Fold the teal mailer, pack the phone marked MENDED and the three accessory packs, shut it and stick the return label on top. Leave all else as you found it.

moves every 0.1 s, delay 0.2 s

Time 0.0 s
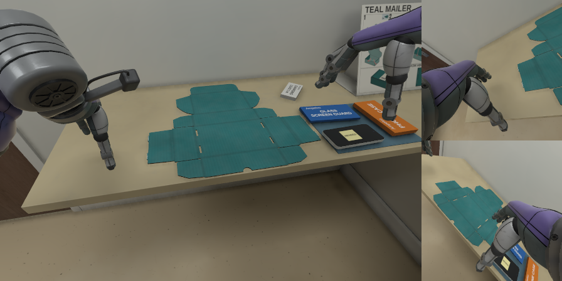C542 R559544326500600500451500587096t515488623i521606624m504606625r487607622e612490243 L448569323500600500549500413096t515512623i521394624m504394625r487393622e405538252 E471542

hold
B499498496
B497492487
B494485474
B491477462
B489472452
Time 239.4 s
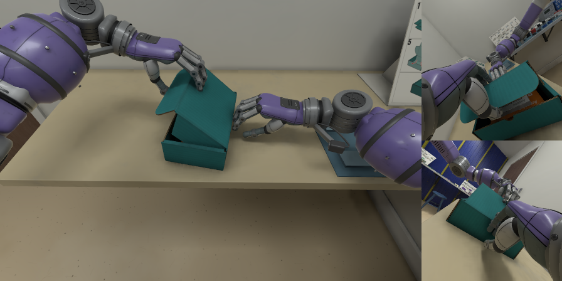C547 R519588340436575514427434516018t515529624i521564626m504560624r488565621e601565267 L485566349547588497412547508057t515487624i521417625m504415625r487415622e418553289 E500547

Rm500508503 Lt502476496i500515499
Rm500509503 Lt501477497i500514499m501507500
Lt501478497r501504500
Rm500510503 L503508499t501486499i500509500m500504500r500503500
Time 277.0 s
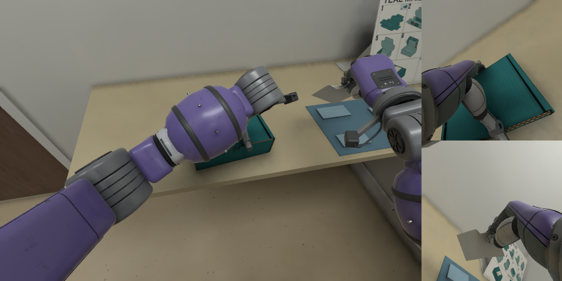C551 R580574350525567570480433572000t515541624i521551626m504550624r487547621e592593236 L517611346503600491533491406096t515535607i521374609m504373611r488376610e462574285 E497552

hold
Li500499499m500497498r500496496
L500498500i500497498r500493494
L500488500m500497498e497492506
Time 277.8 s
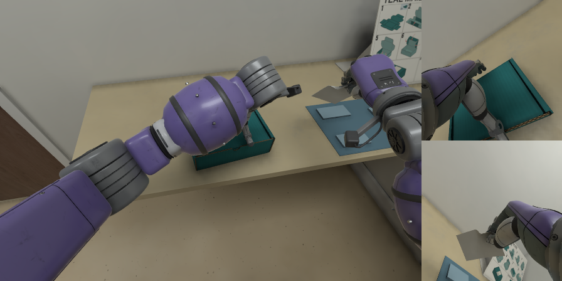C551 R580574350525567570480433572000t515540624i521551626m505550624r487547621e592593236 L517605346503600492533491406096t515536607i521371607m504370609r488370605e461571288 E497552

L485486497503511501500t500495503i500502501m500502500r499505505
L484490497504513501500t500497504i500504504m500504504r499503503
L484492497504513501500t500498503i500503503m500504504r500505504
Rt501505498 L484493497503513501500t500498502i500504504m500504504r500504503
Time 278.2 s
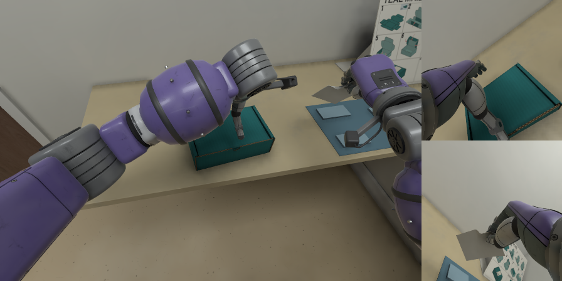C551 R580574350525567570480433572000t515540624i521551626m505550624r487547621e592593236 L512596345501600496520496402096t515532610i521373609m504373610r487374609e452566291 E497552

L484492497503513501500t500497502i500505504m500505504r500505504
L484493497504513501500m500505504r500504503
L484494497503512501500t500495503i500506504m500505504r500505504
L484495498503513501500t500497502i500505504m500505504
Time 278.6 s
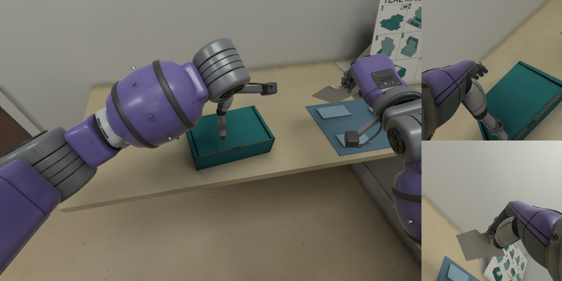C551 R580574350525567570480433572000t515540623i521551626m505550624r487547621e592593236 L505593344499600503498503400096t515528614i521380615m504380617r487380614e438566289 E497552

L485495498503513500500t500496502i500505503m500505503r500505503e473495494
L485496498503513500500t500495503i500505503m500505503r500504502
R497500500 L485496498502513500500t500495503i500506503m500506503r500506503
R483502498503500500500 L485497498502514500500t500497502
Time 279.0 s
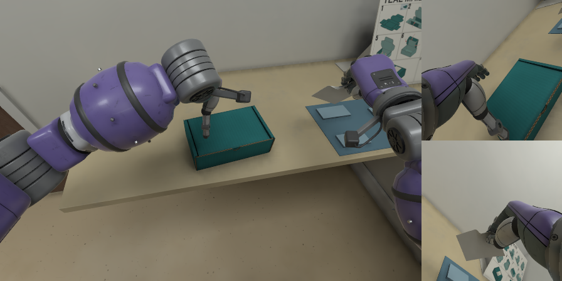C551 R580574350525567570480433572000t515540623i521551626m505550624r487547621e592593236 L498591344499600508480507402096t515523617i521386619m504386621r487386618e427565287 E497552

R466503496506500499500 L485497499502514500500t500495503i500504503m500505503r500504503
R456504495507501499500 L485498499502514500500i500503502m500504502r500503502
R453503494508501499500 L485498499502514500500t500495503i500505503m500505502r500505502
R452504494508501498500 L486499498501514500500t500495503i500505503m500504501
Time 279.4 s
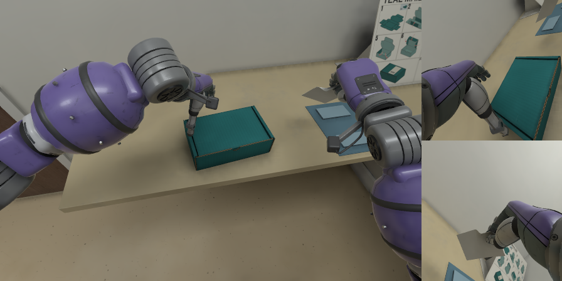C551 R568575349526563574480429567000t515540623i521551626m505550624r487547621e581599235 L492589343500599511461510409096t515517621i521391623m504392625r488391621e417564283 E497552

R453504494508501498500e452515491 L486499498501514500500t500494502i500505502m500505500r500505500
R452504495508501499500e463510492 L486499499501514500500t500494502i500505502r500504500
R451505495508501499500e473506493 L486499500501514500500i500505501m500505500r500504500
R452504495508501498500e477503494 L487499500501514500500t500494501r500503500
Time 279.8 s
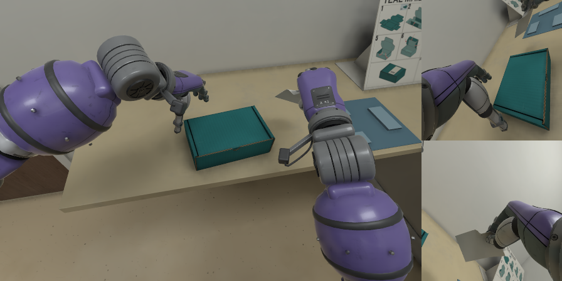C551 R549576347528553580479422559000t515540623i521551626m505550624r487547621e561606232 L486589342502599513443512419096t515511623i521398625m504398625r488397622e409562279 E497552

R453504495508500498500e479502496 L487500499501515500500t500493500i500503499m500505500r500505500
R453504495508500498500e483501500 L486500499501515500500t500495500i500503499
R453505495507501498500e488501505 L486500499501514500500t500498501i500501500m500502500r500506500
R455504495507501499500e492500510 L486499499501514500500t500492501i500505501m500504500r500504500
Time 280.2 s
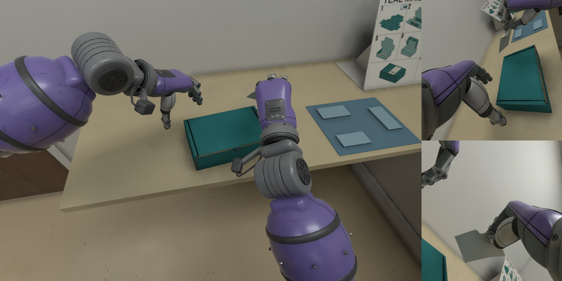C551 R531577345530544585478417551000t515540623i521551626m505550624r487547621e554607231 L482589342505599513429513431086t515504624i521403626m504402625r488402622e404560276 E497552

R459504495507500499500t501507498i500496498m500498498e496499513 L486500499501515500500t500496500i500505500m500505500r500504500
R475502497505500499500t502508498i500495498e499499510 L486500499501515500500t500499499i500503500m500505500r500503500
R491501499t502509498m500497499 L488500499501513500500t500500499i500502499
L493499500501508500500t500499500i500501500
